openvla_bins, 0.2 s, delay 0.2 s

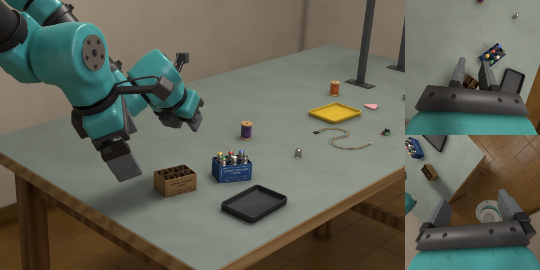R -119 22 1048, 33 71 63, 15 62 -77, 94. L -31 -32 1458, 31 44 84, 88 20 -43, 30. Camera 675, 4 -92 -39

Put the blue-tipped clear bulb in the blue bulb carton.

128 128 128 128 128 128 255 127 128 128 128 128 128 80
